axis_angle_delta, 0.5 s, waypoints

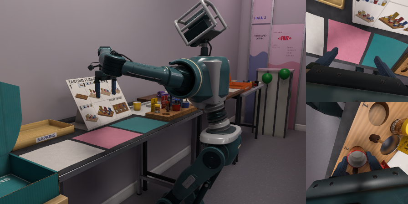R 306 -260 911, 0 0 -100, 82 58 0, 57. L 452 268 1044, 0 0 -100, 0 -100 0, 110. Base. Camera -446 1303 1263, 50 -84 -19, -86 -51 0

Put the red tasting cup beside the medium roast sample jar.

right position: 0.0 0.0 -0.6; rotation: 0.46 -0.22 -0.86 0.4; gripper: 5.4
left position: -0.1 0.0 0.0
base: 0.0 0.0 0.0
